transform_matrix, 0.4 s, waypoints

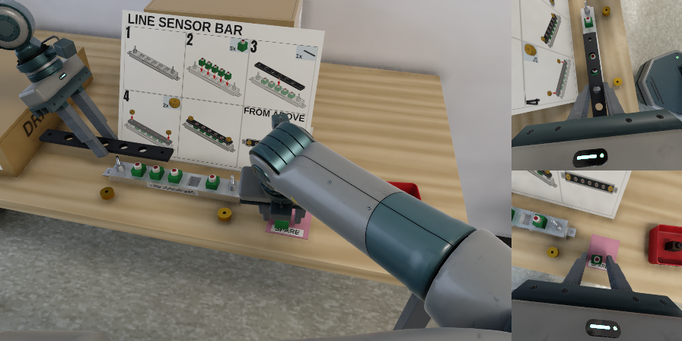R 498 -506 33, 42 -5 -91, -12 -99 0, 46. L 635 -157 83, -9 -41 -91, -98 22 0, 31. Camera 11 -455 604, 73 0 -69, 0 -100 1
right matrix: 0.901 -0.124 0.415 0.498 -0.112 -0.992 -0.055 -0.506 0.419 0.003 -0.908 0.033; gripper: 0.046
left matrix: -0.198 -0.976 -0.092 0.635 -0.885 0.218 -0.412 -0.157 0.422 0.000 -0.907 0.083; gripper: 0.031

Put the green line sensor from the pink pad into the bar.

right matrix: 0.900 -0.120 0.419 0.497 -0.108 -0.993 -0.052 -0.506 0.423 0.002 -0.906 0.030
left matrix: -0.198 -0.976 -0.092 0.635 -0.885 0.219 -0.412 -0.156 0.422 0.000 -0.907 0.084; gripper: 0.000
